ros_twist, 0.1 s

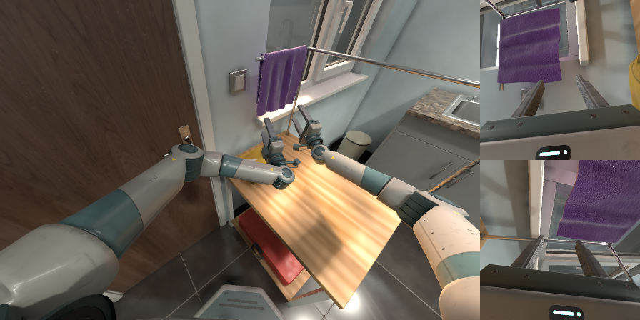R 897 -234 1027, 95 25 19, -18 -5 98, 75. L 763 -65 1028, 96 22 19, 18 4 -98, 76. Base. Head 4 45. Camera 142 5 1443, 70 5 -71, 7 -100 0

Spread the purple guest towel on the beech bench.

right_twist: {linear: {x: -0.009, y: -0.002, z: 0.008}, angular: {x: 0.00, y: 0.00, z: 0.00}}
right_gripper: {position: 0.075}
left_twist: {linear: {x: -0.007, y: -0.001, z: 0.006}, angular: {x: 0.00, y: 0.00, z: 0.00}}
left_gripper: {position: 0.076}
cmd_vel: {linear: {x: 0.104, y: 0.032}, angular: {z: 0.02}}
head: {pan: 0.00, tilt: 0.00}
